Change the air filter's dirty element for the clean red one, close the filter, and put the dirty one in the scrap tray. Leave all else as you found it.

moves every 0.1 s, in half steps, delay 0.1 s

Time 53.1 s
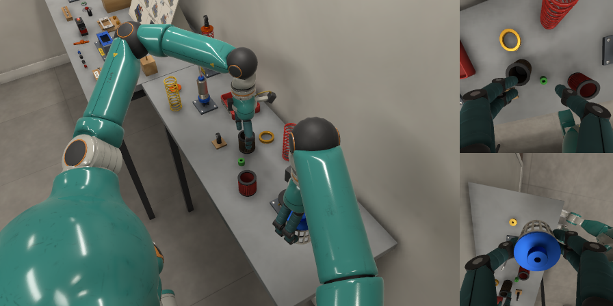C548 R524660345500600499425499433050t500466645i512533646m488534647e525622273 L498682425500600500510500401060t500539645i512463646m488462646e432622458

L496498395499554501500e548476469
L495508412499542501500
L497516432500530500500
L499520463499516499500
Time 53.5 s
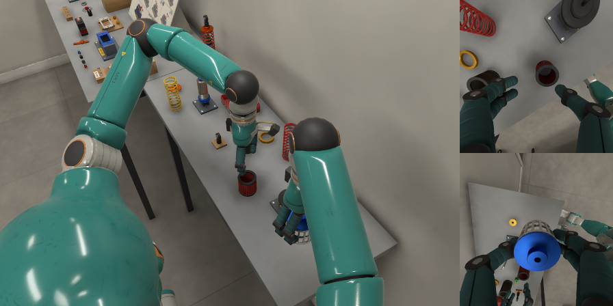C548 R524660345499600499425499433050t500466645i512533646m488534647e525622273 L497681403499600500472500404060t500539645i512463646m488462646e442617452

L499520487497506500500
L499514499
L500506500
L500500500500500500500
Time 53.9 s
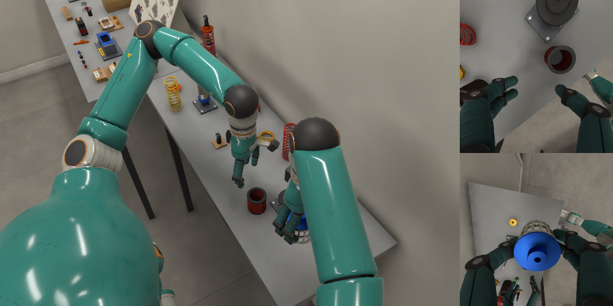C548 R524660345500600499426499433050t500466645i512533646m488534647e525622273 L497685398499600500465500406060t500539645i512463646m488462646e446618451

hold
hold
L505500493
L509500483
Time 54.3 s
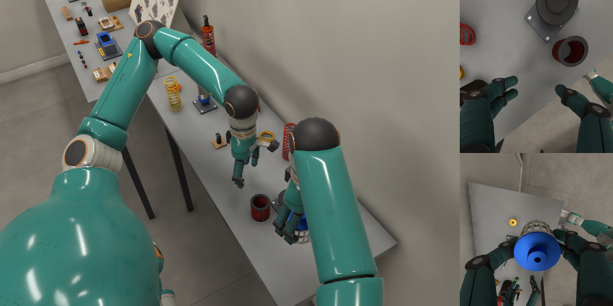C548 R524660345500600500425499433050t500466645i512533646m488534647e525622273 L497685398499600500465500406060t500539645i512463646m488462646e446618451

L516500467
L520500454
L520500451e541488465
L519500455e535488467
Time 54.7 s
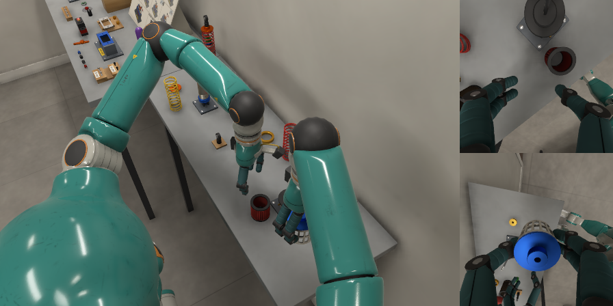C548 R524660345500600499425499433050t500466645i512533646m488534647e525622273 L500685391499600500465500406060t500539645i512463646m488462646e452617447

L514500468e525494477
L508500482e515498486
L505500493
hold
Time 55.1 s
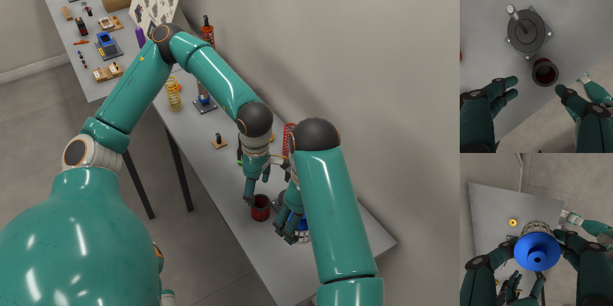C548 R524660345500600499425499433050t500466645i512533646m488534647e525621273 L503685384499600500465500406060t500539645i512463646m488462646e457616441

hold
hold
hold
L503500489
L505500479
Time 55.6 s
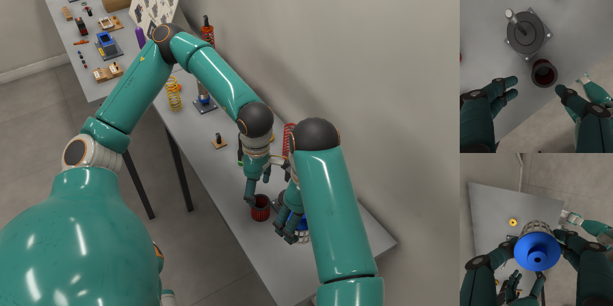C548 R524660345500600499426499433050t500466645i512533646m488534647e525621273 L504685384499600500465500406060t500539645i512463646m488462646e458616441

L508500476
L509498481
Rt500515497m500487497 L503498489
L500500497
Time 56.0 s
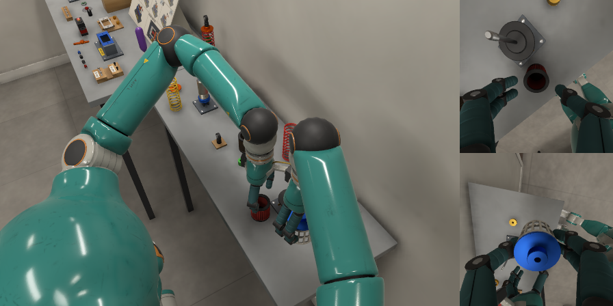C548 R524660345500600499425499433050t500466645i512533646m488534647e525621273 L505685379499600500465500406060t500539645i512463646m488462646e461615438

hold
hold
hold
L500510500
L500520500
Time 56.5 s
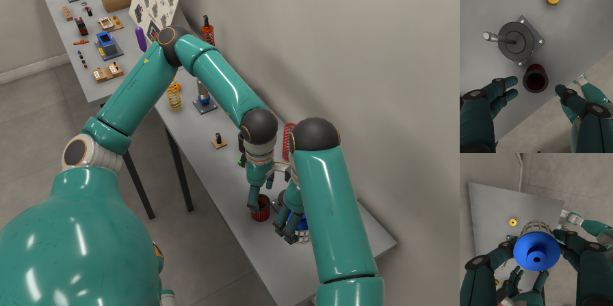C548 R524660345500600500425499433050t500466645i512533646m488533646e525621273 L505685379499600500465500406060t500539645i512463646m488462646e461615438

L500532500
L500540500
L500536500e507508499
L500522500
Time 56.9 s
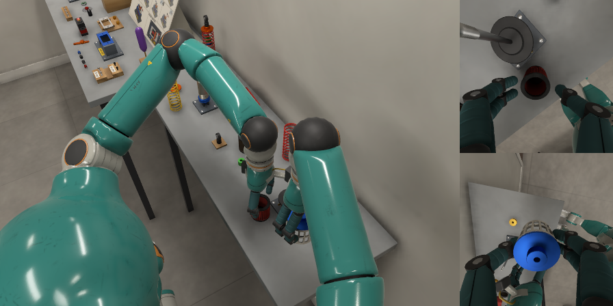C548 R524660345500600500425499433050t500466645i512533646m488533646e525621273 L505691379499600500465500406060t500539645i512463646m488462646e463618438

L500510500
hold
hold
hold
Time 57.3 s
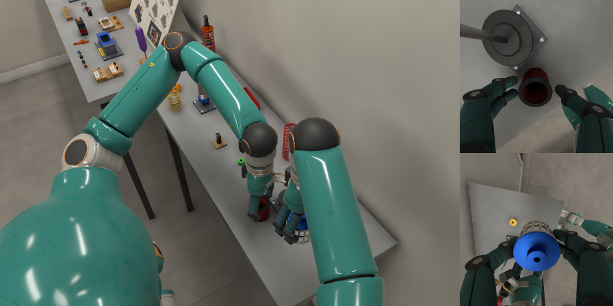C548 R524660345500600499425499433050t500466645i512533646m488533646e525621273 L505695379499600500465500406060t500539645i512463646m488462646e463619438

Lt500495500i500505500m500505500
hold
Lt500495500i500505500m500505500
Lt500495500i500505500m500505500
Lt500495500i500505500m500505500
Lt500495500i500505500m500505500
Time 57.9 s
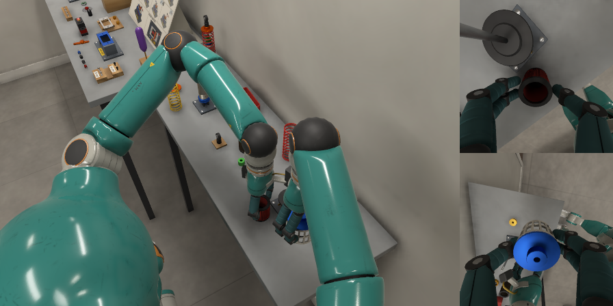C548 R524660345500600500425499433050t500466645i512533646m488533646e525621273 L505695379499600500465500406049t500533645i512468646m488467647e463619438

Lt500501500i500501500m500505500
Lt500496499i500503499m500503499
Lt500490498i500507499m500506499
Lt500485496i500509498m500508498
L500494500i500509498m500509498
L500484500t500486497i500510498m500511498
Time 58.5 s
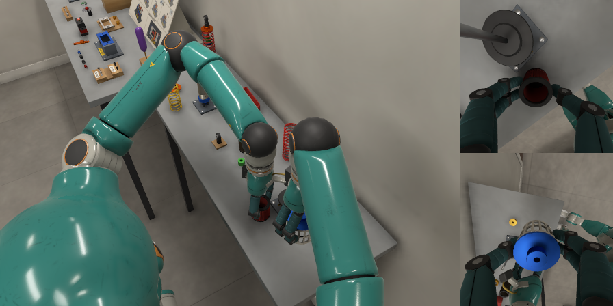C548 R524660345500600500425499433050t500466645i512533646m488533646e525621273 L505695379499600500465500406043t500530645i512471646m488470647e463619438

L500464500t500487497i500511498
L500440500500498500500
L504422499500496500500
L508410500500494500500e484466488
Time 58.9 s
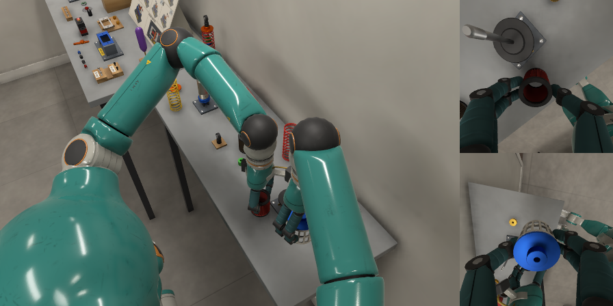C548 R524660345499600499425499433050t500466645i512533646m488533646e525621273 L505687379499600500465500406042t500530645i512471647m488471647e461616438

L518404502500492500500e488464481
L528406504500490500500e497470476
L542420505500492500500e508478471
L556440508500494500500e521486464
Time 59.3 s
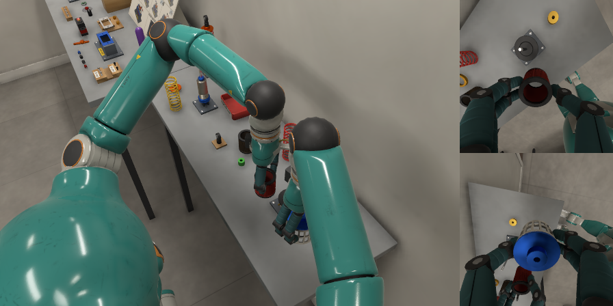C548 R524660345500600500425499433050t500466645i512533646m488533646e525621273 L509666380500600500471500404042t500530645i512471647m488471647e459609434

L559462508501494501500
L555484507501494501500
L539502504
L520512504
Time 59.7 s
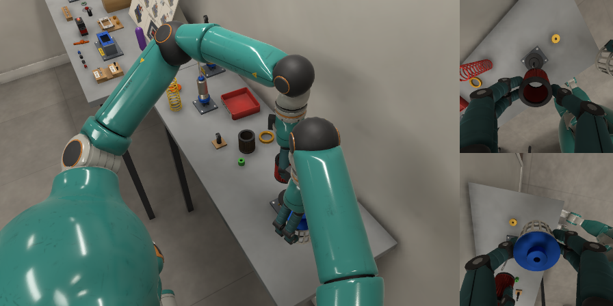C548 R524660345500600499425499433050t500466645i512533646m488533646e525621273 L522657381499600500475500403042t500530645i512471647m488471647e464608427

L507512502
hold
L500502500
hold
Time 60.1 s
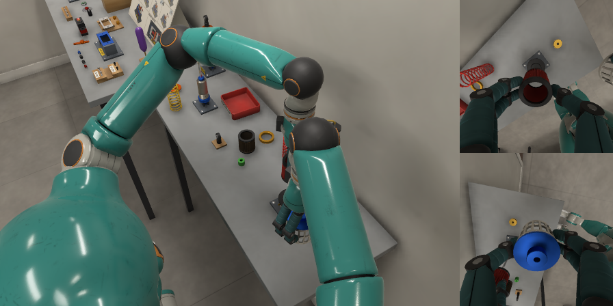C548 R524660345500600499426499433050t500466645i512533646m488533646e525621273 L524659382499600500476500403042t500530645i512471647m488471647e466609426

hold
L500514500
L500528500
L500546500
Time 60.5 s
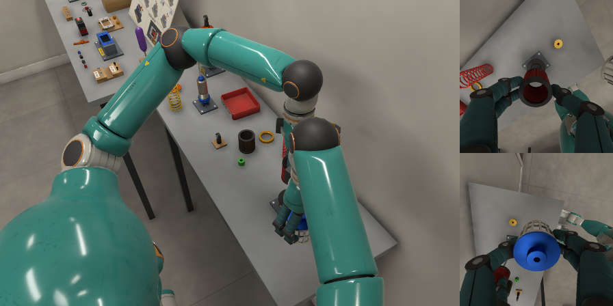C548 R524660345500600500425499433050t500466645i512533646m488533646e525621273 L524662382499600500476500403042t500530645i512471647m488471647e466609427

L500560500
L500566500e505520512
L500562500e504514507
L500550500e505518509
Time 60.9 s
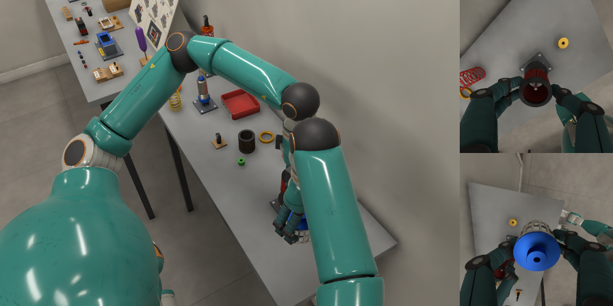C548 R524660345499600499425499433050t500466645i512533646m488533646e525622273 L524674382499600500476500403042t500530645i512471647m488471647e468614429

L500536500e504514507
L500524500
L500514500
hold
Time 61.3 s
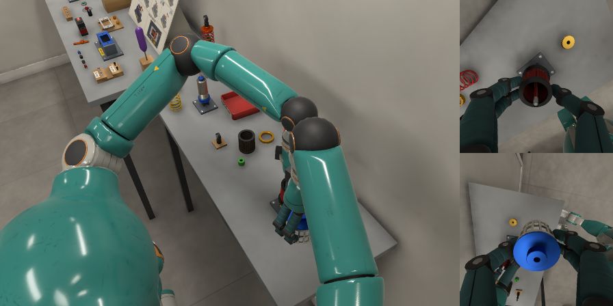C548 R524660345500600500425499433050t500466645i512533646m488533646e525621273 L524682381499600500476500403042t500530645i512471647m488471647e469616430

hold
hold
L500504500500498500500t500493499i500505499m500505499
Lt500499500i500500501m500500501
Lt500501500i500498500m500498500
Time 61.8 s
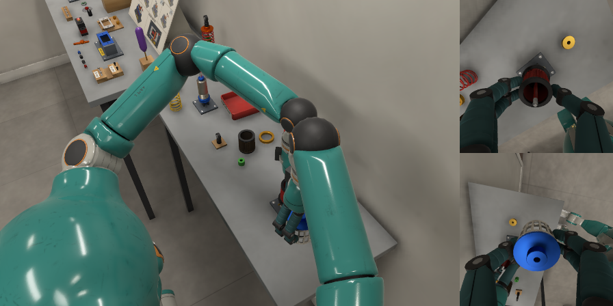C548 R524660345500600500425499433050t500466645i512533646m488533646e525622273 L524682381499600500476500403043t500530645i512471647m488470647e469617430

Lt500503500i500497500m500497500
L499502501t500504500i500497500m500497500
L499496501t500508500i500493500m500493500
L500486500t500506500
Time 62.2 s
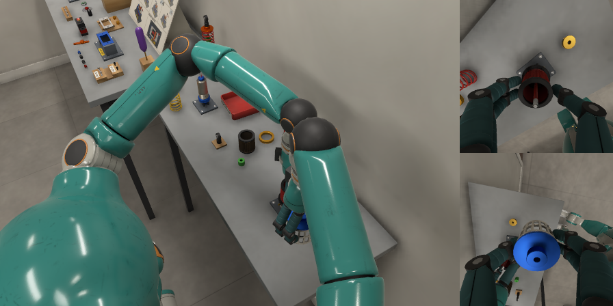C548 R524660345499600499425499433050t500466645i512533646m488533646e525622273 L524682382499600500477500403050t500534645i512468647m488467647e469617430

L501472499
L500452500m500499500
R500500503 L500436500
R500498511 L497440506
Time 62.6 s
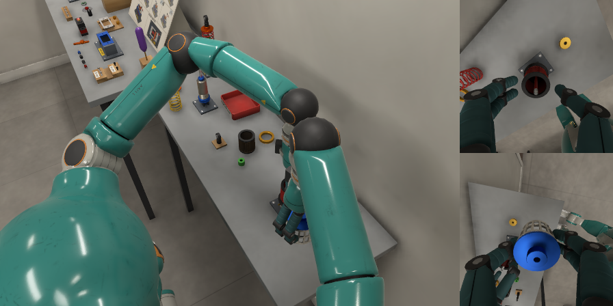C548 R524660345499600500425499433050t500466645i512533646m488533646e525622273 L524674382499600500477500403060t500539645i512463647m488462647e468615430

R500498524 L494454514500498500500
R501498548 L483474540500492500500
R501498572e496492569 L472490567500486500500e454494545
R502498591e489492586 L461504588500480500500e442500558
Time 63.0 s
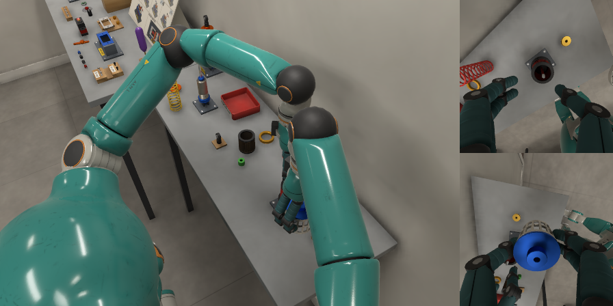C548 R525660353499600499426499433050t500466645i512533646m488533646e525621279 L522666388500600500480500402060t500539645i512463647m488462647e464612431

R502496599e482496595 L456510594500474500500e436508564
R502500596e476500595 L455516596500472500500e434514561
R502506591e475502588 L456518597500472500500e431518555
R501516569 L456520597501470501500e433520551
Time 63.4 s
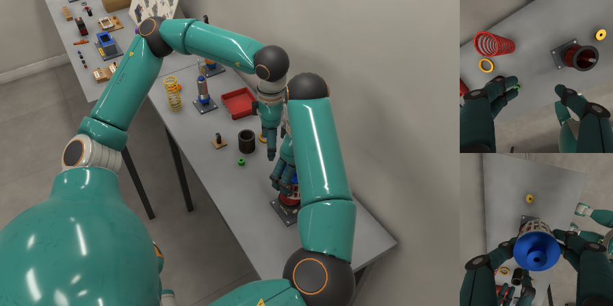C548 R525660374499600499425499433050t500466645i512533646m488533646e521620299 L512668408500600500500500400060t500539645i512462647m488462647e450613445

R501524548 L455524596501470501500e436522545
R502534523 L457532592501474501500e437528541
R501538507 L461540585500476500500e440530536
R500536500 L470548565500480500500
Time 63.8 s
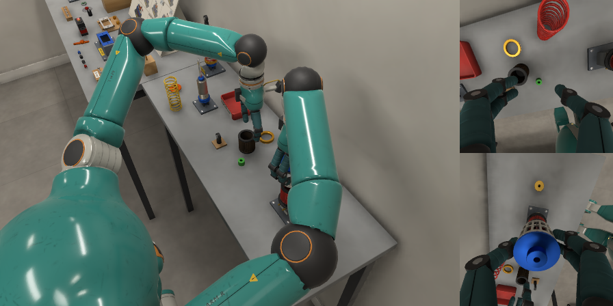C548 R525666383500600499425499433050t500466645i512533646m488533646e518623310 L503674429500600500521500402060t500539645i512462647m488462647e435618455

R500526500 L481550545501486501500
R501520499 L491542522501492501500
R501514499 L495528507
R500508500 L500514500
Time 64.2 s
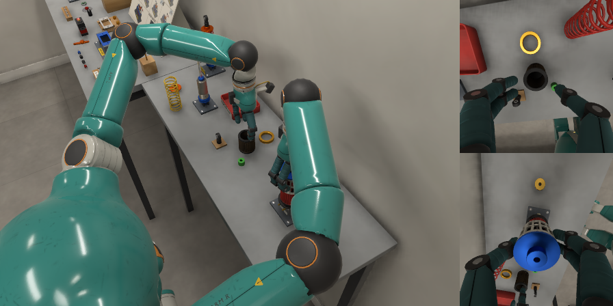C548 R525671383500600499425499433050t500466645i512533646m488533646e520626309 L499684437499600500530500405060t500539645i512462647m488462647e429623460

hold
hold
hold
R499508499
R499516499
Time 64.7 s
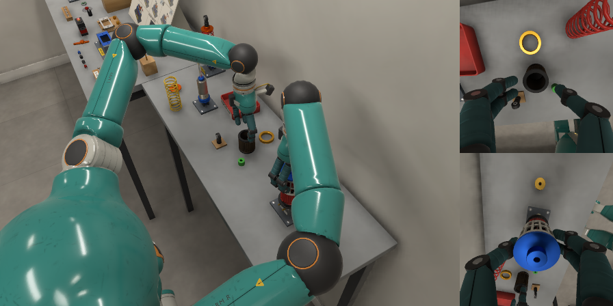C548 R525672383500600500425499433050t500466645i512533646m488533646e520627309 L499685437499600500530500405060t500539645i512462647m488462647e429624460

R500524500
R500526500
R500528500
R500528500
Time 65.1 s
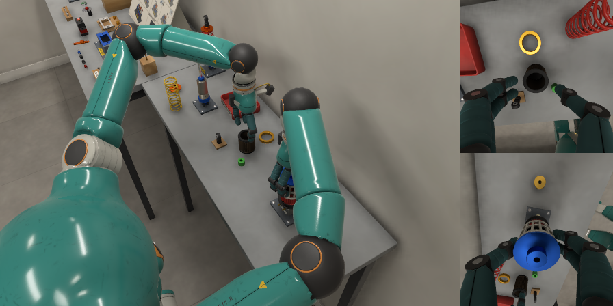C548 R525677383500600499425499433050t500466645i512533646m488533646e522629309 L499685437499600500530500405060t500539645i512462647m488462647e429624460

R500528500
R500526500
R500520500e503506497
R500514500e500498497
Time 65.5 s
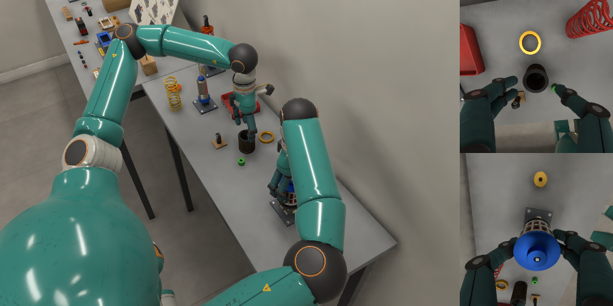C548 R525683383500600499425499433050t500466645i512533646m488533646e523633308 L499685437499600500530500405060t500539645i512462647m488462647e429624460

Re500498497
hold
hold
hold
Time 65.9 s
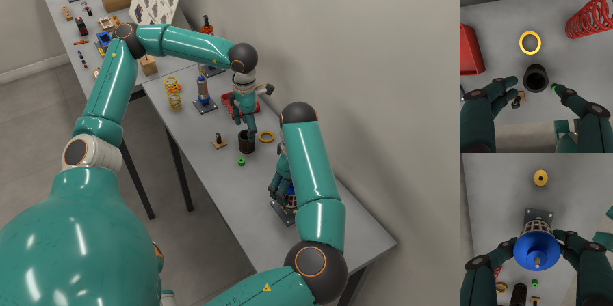C548 R525685383500600500425499433050t500465645i512533646m488533646e523632308 L499685437499600500530500405060t500539645i512462647m488462647e429624460

R500500500500498500500t500512498i500491499m500491498
Rt500504500i500497500m500497500
Rt500499500i500501500m500501500
Rt500498500i500502500m500502500
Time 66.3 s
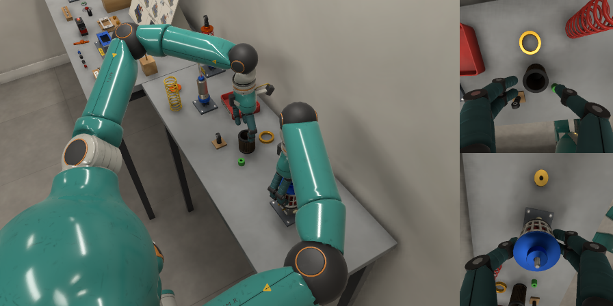C548 R525685383500600500426499433053t500464646i512534647m488535646e523633308 L499685437499600500530500405060t500539645i512462647m488462647e429624460

Rt500497500i500503500m500503500
R500498500t500496500i500504500m500504500
R500486500t500496500i500505500m500504500
R500470500
R500448500i500502500
R500428500m500501500
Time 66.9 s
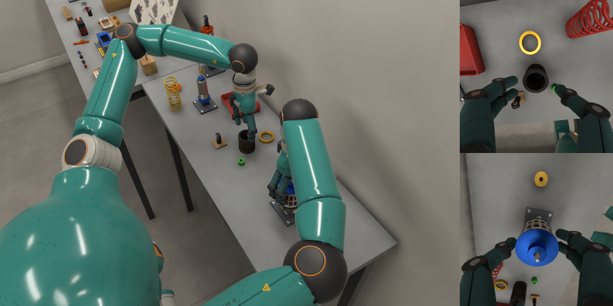C548 R525682383500600500426499433062t500459646i512539647m488539646e523631308 L499685437499600500530500405060t500539645i512462647m488462647e429624460

R500430497
R505446493500502500500
R515478478e501484480
R527510459500502500500
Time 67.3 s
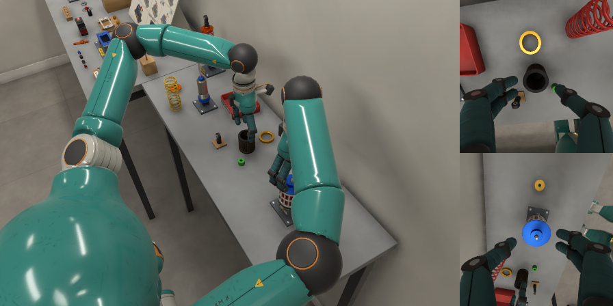C548 R525668382500600500426500433063t500459646i512540647m488539646e520625309 L499685437499600500530500405060t500539645i512462647m488462647e429624460

R538538441500504500500
R544558432500506500500
R544574435500506500500
R536580442500506500500e525538442
